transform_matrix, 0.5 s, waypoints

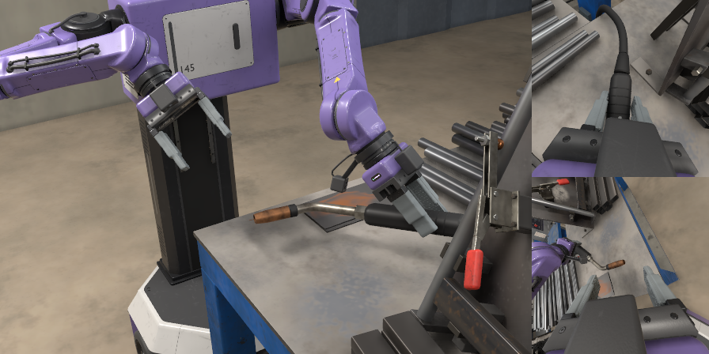R 490 -175 178, 68 27 -68, -17 -84 -51, 80. L 756 90 81, 61 32 -72, 51 -86 5, 43. Camera 1442 -516 633, -80 38 -46, 46 89 -7
right matrix: 0.710 -0.167 0.684 0.490 -0.461 -0.844 0.273 -0.175 0.532 -0.509 -0.677 0.178; gripper: 0.080
left matrix: 0.604 0.507 0.615 0.756 0.395 -0.860 0.322 0.090 0.692 0.048 -0.720 0.081; gripper: 0.043

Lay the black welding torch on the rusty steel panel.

right matrix: 0.710 -0.167 0.685 0.489 -0.461 -0.844 0.273 -0.175 0.533 -0.509 -0.676 0.179
left matrix: 0.629 0.481 0.610 0.607 0.352 -0.877 0.328 0.131 0.693 0.008 -0.721 0.113; gripper: 0.033
